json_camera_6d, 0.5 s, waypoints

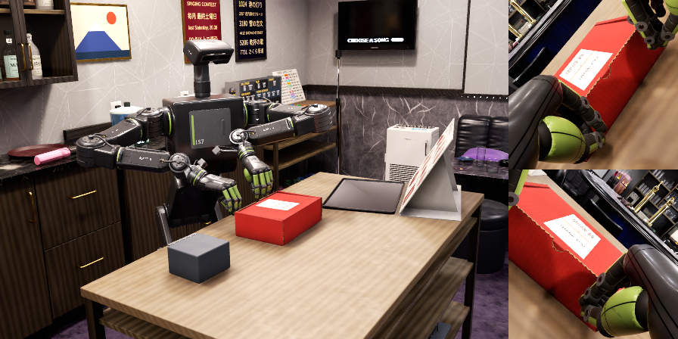R -61 126 1650, 40 91 9, 85 -33 -41, 0, tips 14 40 124, 21 49 125, 5 50 125, -12 51 122, -28 53 109. L 11 87 1782, 16 99 3, -43 4 90, 0, tips 15 -44 124, 22 -54 125, 4 -50 125, -13 -51 122, -27 -53 109. Base. Camera 592, -3 -97 -25
{"right": {"position": [-0.061, 0.126, 1.650], "rotation": [0.346, -0.239, 0.907, 0.848, -0.335, -0.412], "gripper": 0.000, "thumb": [0.014, 0.040, 0.124], "index": [0.021, 0.049, 0.125], "middle": [0.005, 0.050, 0.125], "ring": [-0.012, 0.051, 0.122], "little": [-0.028, 0.053, 0.109]}, "left": {"position": [0.011, 0.087, 1.782], "rotation": [-0.889, 0.152, -0.432, -0.431, 0.045, 0.901], "gripper": 0.000, "thumb": [0.015, -0.044, 0.124], "index": [0.022, -0.054, 0.125], "middle": [0.004, -0.050, 0.125], "ring": [-0.013, -0.051, 0.122], "little": [-0.027, -0.053, 0.109]}, "base": [0.000, 0.000, 0.000]}

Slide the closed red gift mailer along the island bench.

{"right": {"position": [-0.045, 0.141, 1.644], "rotation": [0.350, -0.241, 0.905, 0.825, -0.378, -0.420], "gripper": 0.000, "thumb": [0.015, 0.045, 0.123], "index": [0.022, 0.050, 0.125], "middle": [0.004, 0.049, 0.125], "ring": [-0.012, 0.052, 0.122], "little": [-0.028, 0.052, 0.109]}, "left": {"position": [0.025, 0.104, 1.776], "rotation": [-0.888, 0.150, -0.435, -0.425, 0.094, 0.900], "gripper": 0.000, "thumb": [0.016, -0.047, 0.123], "index": [0.021, -0.051, 0.125], "middle": [0.004, -0.049, 0.124], "ring": [-0.013, -0.052, 0.122], "little": [-0.027, -0.054, 0.109]}, "base": [0.000, 0.001, 0.000]}
